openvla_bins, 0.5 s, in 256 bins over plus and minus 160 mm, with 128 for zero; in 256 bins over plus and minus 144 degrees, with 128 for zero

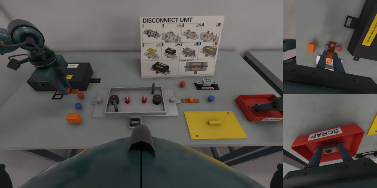R 538 58 512, -1 25 97, -100 3 -2, 53. L -296 -18 465, 0 64 77, -1 -77 64, 21. Base. Head 0 50. Camera 459, 0 -64 -77

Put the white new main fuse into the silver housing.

129 111 99 128 128 128 123 128 128 128 128 128 128 28 128 128 128 128 128
